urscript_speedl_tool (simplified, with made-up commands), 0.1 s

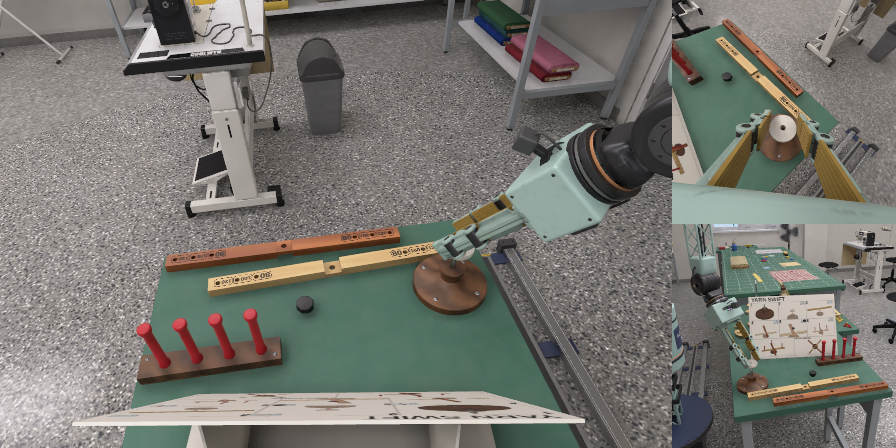R 171 496 498, -46 80 39, 65 0 76, 51. Camera 623, -4 68 73, 100 5 0

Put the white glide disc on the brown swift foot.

speedl(in_tool([-0.017, 0.006, 0.036, -0.10, 0.05, -0.06]), a=5)
rq_move(195)
